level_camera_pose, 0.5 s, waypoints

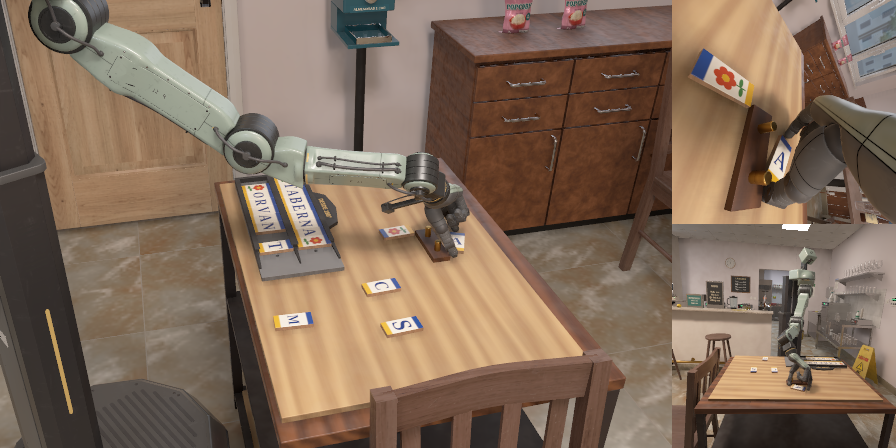R 277 913 1438, 42 91 -8, 17 0 99, 57, tips 19 4 149, 19 107 150, 8 53 89, -14 48 80. Base. Camera 944, 1 52 85, 100 -1 0
R569728609542591492517500599057t500500500i500500500m500500500r500500500 B500500500

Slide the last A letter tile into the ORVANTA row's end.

R569729610542591493517500599048t501506499i501494499
